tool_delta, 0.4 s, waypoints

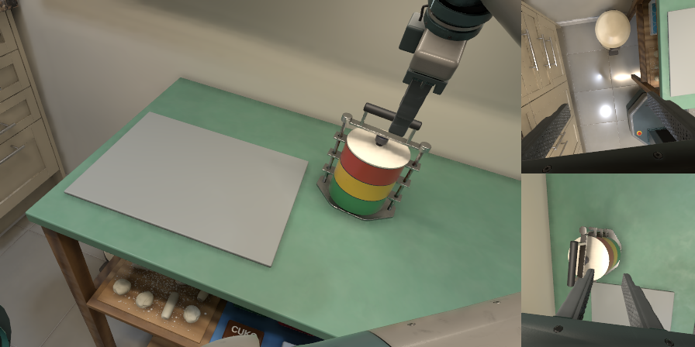R 264 285 470, 15 95 29, -43 32 -84, 46. L -526 254 708, 0 100 0, 95 0 -32, 128. Base. Camera 584, 9 68 73, 99 -13 0

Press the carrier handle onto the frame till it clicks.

R500504499499500500500 L501500500 B500500500
